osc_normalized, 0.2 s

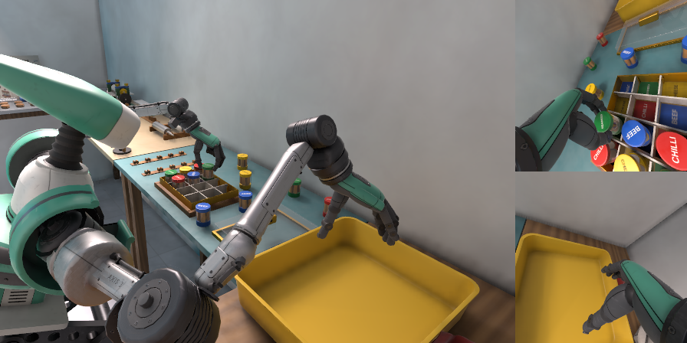R 550 -471 189, 0 0 -100, 87 -50 0, 96, tips 15 -12 123, 21 106 124, 4 106 125, -13 107 122, -28 104 102. L 580 188 78, 0 2 -100, -75 66 1, 36, tips 15 -20 125, 24 -71 126, 7 -71 126, -10 -42 56, -22 -42 51. Base. Camera 81 -819 541, 53 75 -39, 83 -56 4

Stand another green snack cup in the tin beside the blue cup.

[0.000, 0.000, 0.000, 0.000, 0.000, 0.000, -1.00, 0.000, 0.000, 0.000, 0.000, 0.000, 0.000, 0.000, 0.000, 0.000, 0.000, 0.000, 0.000, 0.000, 0.000, 0.000, -0.004, 0.000, -0.082, 0.000, 0.000, 0.000, 0.56, 0.000, 0.000, 0.000, 0.000, 0.000, 0.000, 0.000, 0.000, 0.000, 0.000, 0.000, 0.000, 0.000, 0.000, 0.000, 0.000, 0.000, 0.000]
